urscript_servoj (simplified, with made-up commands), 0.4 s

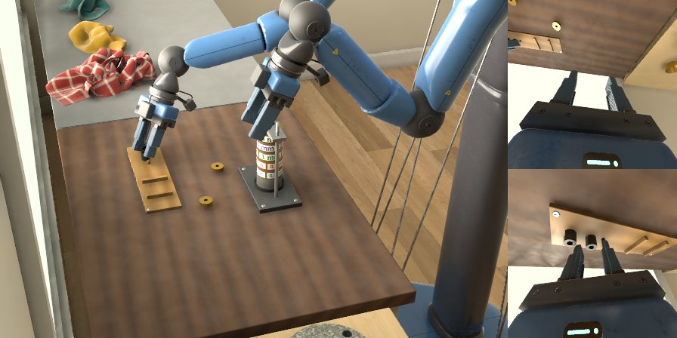R joints 3 34 45 20 -55 -41, 713 -192 38, 43 25 -87, -50 87 0, 34. L joints -5 15 123 0 -112 1, 549 180 285, 46 -3 -89, 6 100 0, 54. Torso joints 825. Base. Camera 920 1405 1028, -24 -80 -55, -96 29 0
right: servoj([0.0596, 0.5937, 0.7825, 0.3438, -0.9571, -0.7230])
right: rq_move(161)
left: servoj([-0.0789, 0.2684, 2.1553, -0.0086, -1.9477, 0.0172])
left: rq_move(110)
set_torso([0.825])
set_base([0.000, 0.000, 0.0000])

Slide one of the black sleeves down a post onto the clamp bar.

right: servoj([0.0596, 0.5972, 0.7723, 0.3459, -0.9505, -0.7262])
right: rq_move(249)
left: servoj([-0.0789, 0.2681, 2.1562, -0.0086, -1.9481, 0.0173])
